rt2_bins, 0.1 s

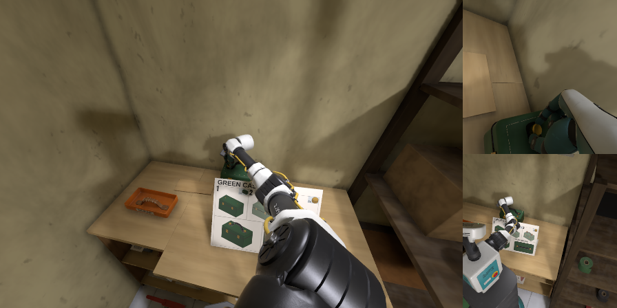R 477 -662 945, 0 0 -100, 94 -35 0, 7, tips 15 31 124, 15 61 125, 7 44 72, -10 40 64, -21 39 58. Base. Head -54 37. Camera 42 -78 1568, 46 -65 -60, -81 -58 0

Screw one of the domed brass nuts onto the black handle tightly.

0 128 128 128 128 128 104 255 128 128 128 128 128 128 128 128 127 128 128 127 128 129 127 128 128 128 128 128
